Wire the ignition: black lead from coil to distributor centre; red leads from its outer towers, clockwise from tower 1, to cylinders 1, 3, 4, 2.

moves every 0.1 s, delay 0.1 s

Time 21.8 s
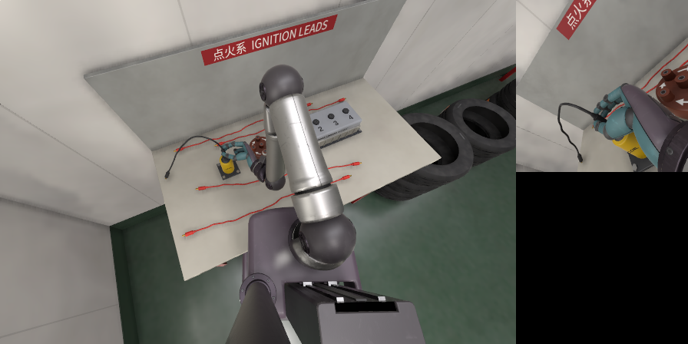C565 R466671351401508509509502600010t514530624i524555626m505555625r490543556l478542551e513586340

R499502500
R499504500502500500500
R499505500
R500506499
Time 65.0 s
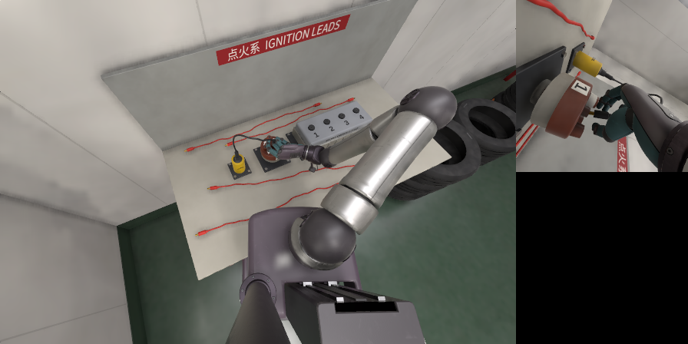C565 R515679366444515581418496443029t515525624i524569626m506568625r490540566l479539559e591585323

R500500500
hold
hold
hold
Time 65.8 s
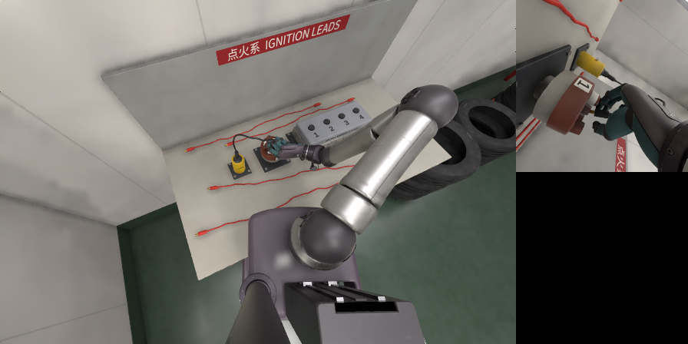C565 R516679367443514581418500443020t515529624i524564626m506563625r490540566l479539559e590585323

Ri500494500m500495500
Rt500503500i500499500m500495500
Rt500504500m500495500
Rm500495500
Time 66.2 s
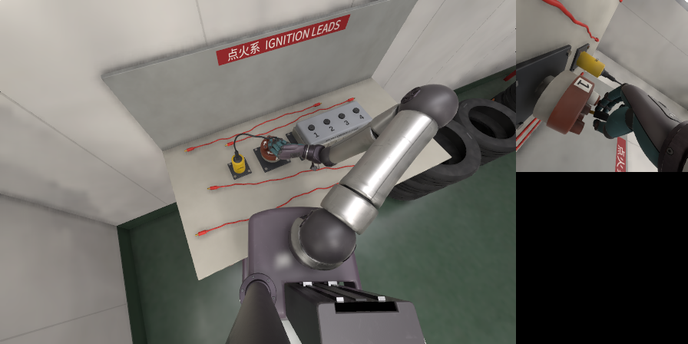C565 R516679367443514581418500443011t516533624i524561626m506557625r490540566l479539559e590584323

Rt499504500m500495500
Rt499504500m500495500
Rt500504500m500495500
Rt500499500m500495500
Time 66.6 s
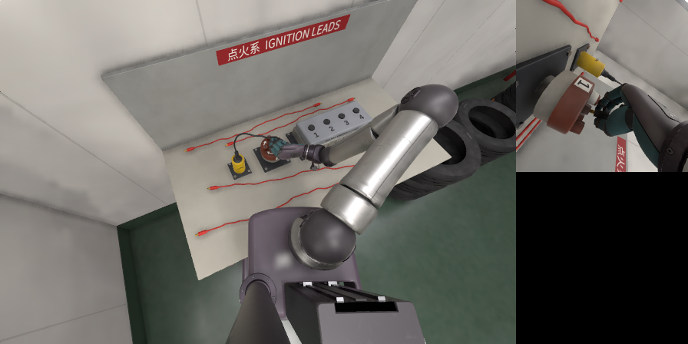C565 R516679367443514581418501443005t515536625i524561626m506551626r490540566l479539559e590584323

Rt500503499i500497499m500498499
Rt501509497i499494498m500496497r500500498l500501499
Rr500500497l501500497
Rt501509497i499495499r500500497l501500497
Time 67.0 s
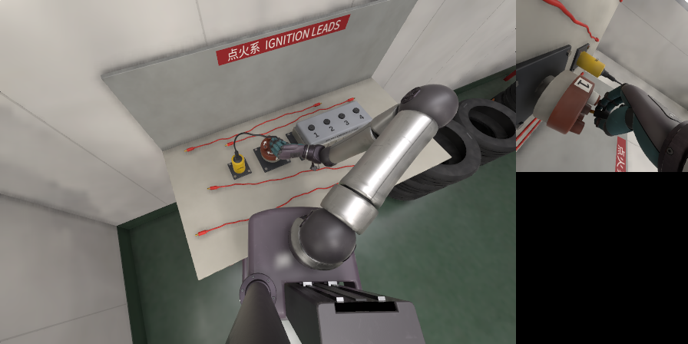C565 R516679367443514581418500443002t515537624i523559625m507549625r490540565l479539558e590584323

Rt501510497i499495499m499496498r500500497l501501497
Rm499497498l500500499
Rt501504498i500499499m500503499r500501500
Rt500495500i500504500m500513501r500500502l500500502
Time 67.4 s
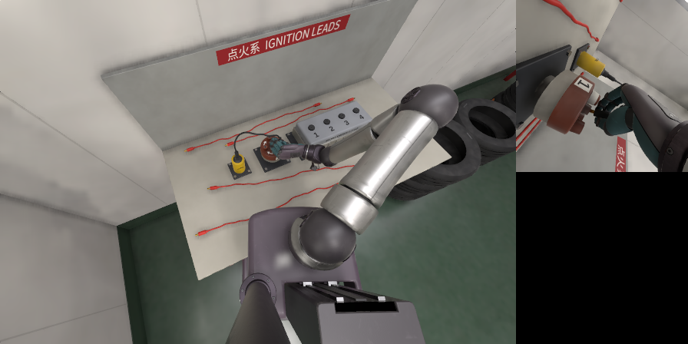C565 R516679367443514581418501443001t515538624i523559625m506549624r490540562l479539556e590584323

Rt500490500i500507500m500517501r500501503l500500504
Rt500489501i500507500m500514501r500500502l500500503
R501500498r500500502
R502500497t500497500i500501500
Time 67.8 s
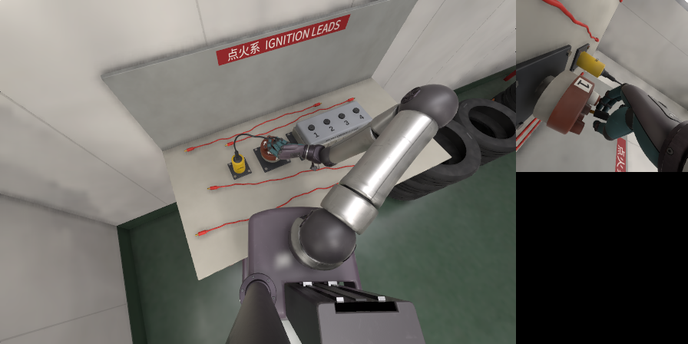C565 R516679367443514581418500443024t515527624i523566625m506566625r490540565l479539559e590584323

R502500496
R502499495t500501500
hold
hold
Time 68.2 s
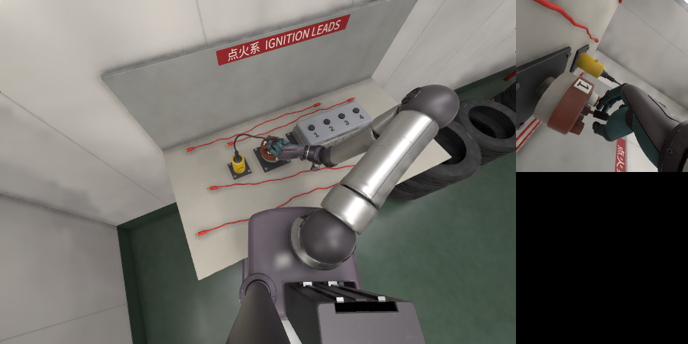C565 R516679366443514581418500443024t515527624i523566625m506567625r490540566l479539559e590584323

hold
hold
Rt500505500i500496500m500496500
R500500499500500501500
Ri500496500m500495500
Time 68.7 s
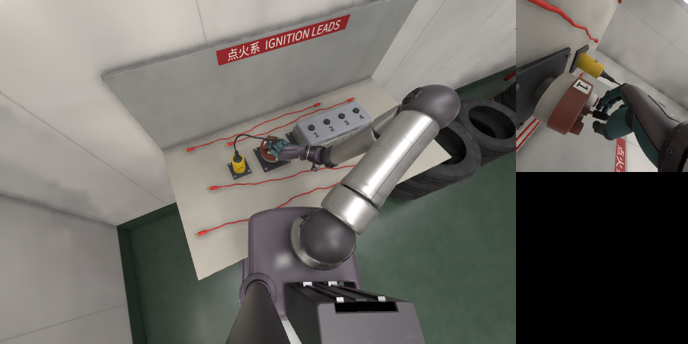C565 R516679366443514581418500443018t515531624i523563625m506564625r490540566l479539559e591584323

Rt500504500i500496500m500495500
Rt500504500i500496500m500495500
Rt500504500i500495500m500495500
Rt500499500i500501500m500495500
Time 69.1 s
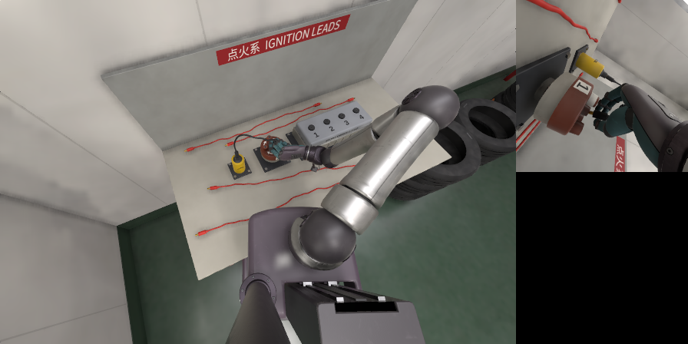C565 R516679365443514581418500443011t515534625i524560626m506558625r490540566l479539559e591585323

Ri500501500m500495500
Rt500505499i500496499m500499499
Rt501512497i499492498m500497498r500500498l500500499
Rt501515495i499491497m500496497r500500497l501500497
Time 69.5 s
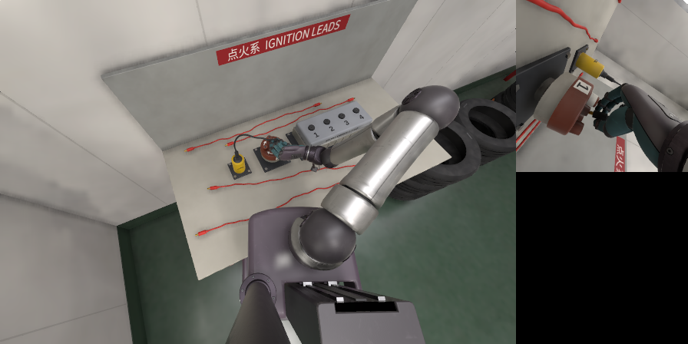C565 R516679366443514581418500443008t515534625i524560626m506556625r490540566l479539559e591585323

Rt501514496
Rr500500497l501501497
Rr500500497
Ri498492498r500500497l500500498
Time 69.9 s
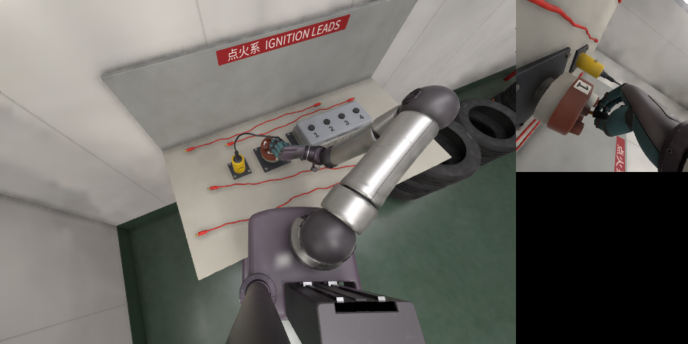C565 R516679366443514581418500443006t515536624i524559625m506554624r490540562l479540556e591585323

Rr500500497l500500498
hold
Rt501508497i499496498m500500499r499500500l501500500
R500500499t501499499i500502499m500507501r500500503l500500503
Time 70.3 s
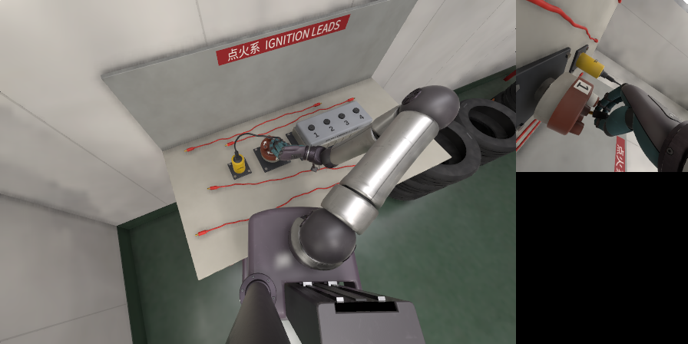C565 R516679366443514581418500443007t515536624i524559626m507555624r490540559l479540554e591585323

Rt500493500i500506500m500511501r500499504
R501500498t500492500i500506500m500510501l500499503
R501499497t500492500i500505500r500500502l500500502
R502499497t500497500i500502500r500500502l500500502
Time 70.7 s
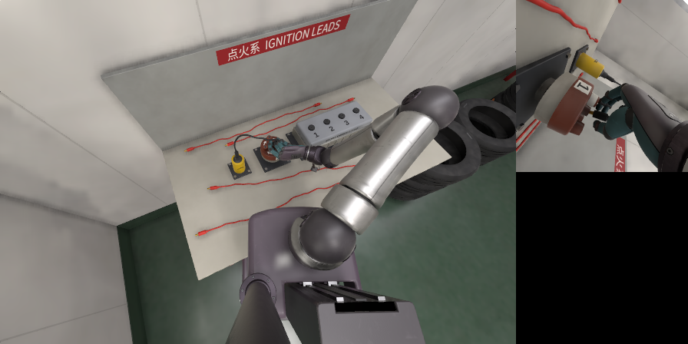C565 R517679365443514581418500443023t515528624i524566625m507566625r490539563l479539558e591585323

Rl500500502
Rr500500502
Rr500501501
hold
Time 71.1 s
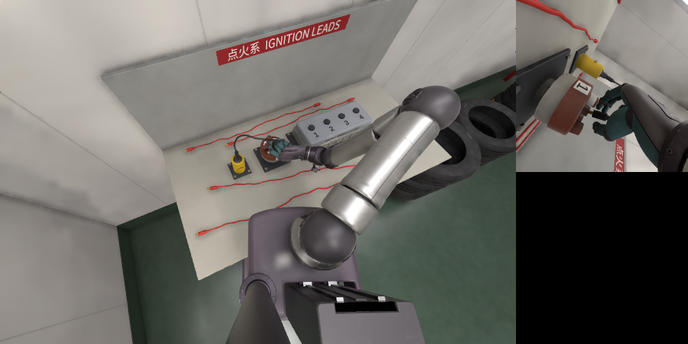C565 R517679365443514581418500443025t515527624i524567626m507566625r490540566l479539559e591585323

hold
Rt500505500i500494500m500495500
R499499498500500499500
Ri500494500m500495500
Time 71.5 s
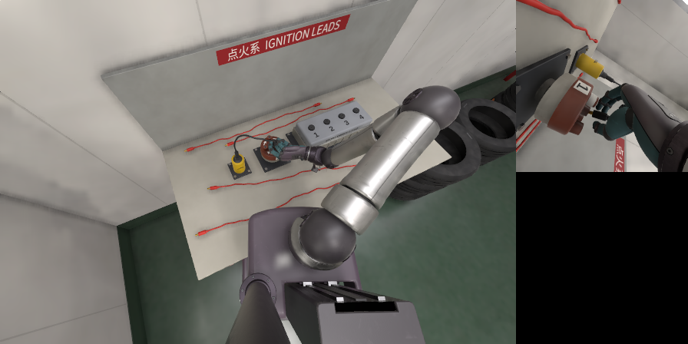C565 R517679365443514581418500443017t515530624i524562626m507563625r490540566l479539559e591585323

Rt500504500i500494500m500495500
Rt500504500i500494500m500495500
Rt500499500i500499499m500495500
Rm500495500
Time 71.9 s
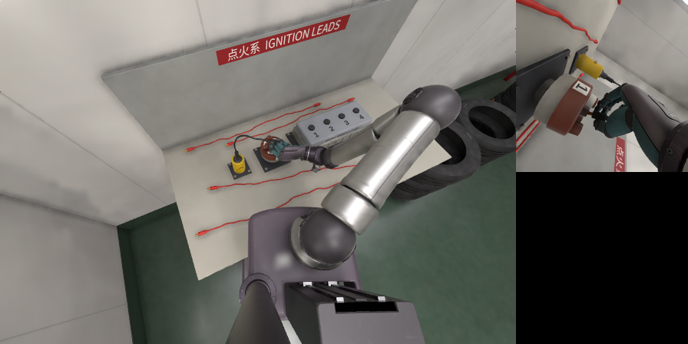C565 R517679365443514581418500443012t515532625i524559626m507558626r490540566l479540559e591584323

Rt501505499i499494499m500498499
Rt501513497i499491498m499497498r500500498l500500498
Rt502519495i498489497m499495497r500500497
Rt502519494i497488496m499493497l501500497
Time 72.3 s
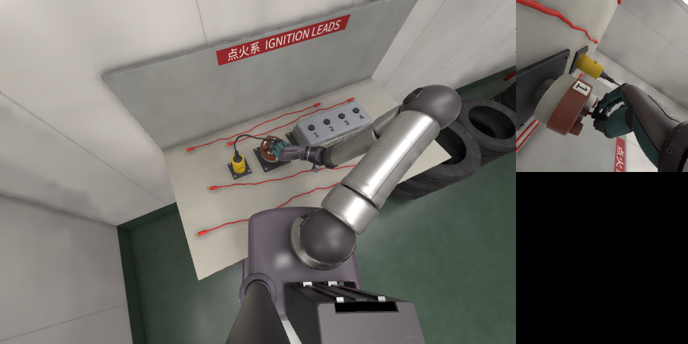C565 R517679365443515581418500443009t515533624i525558626m506555625r490540564l478540558e591584323

Ri497488496m500493497r500500497
Rt502518494r500500497l501501498
Rt502519494l500500498
R500499500499500499500t503524491i497485494m499491495r500500497l500500498
